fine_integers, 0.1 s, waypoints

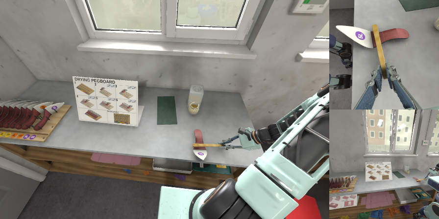R 386 -155 37, 12 56 -82, 98 6 19, 13. Base. Head 6 49. Camera -2 143 761, 66 7 -75, 10 -99 0
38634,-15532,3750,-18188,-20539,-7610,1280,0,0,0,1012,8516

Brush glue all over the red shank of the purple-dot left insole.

38808,-18733,3763,-18022,-20436,-7738,901,0,-32,0,982,8502
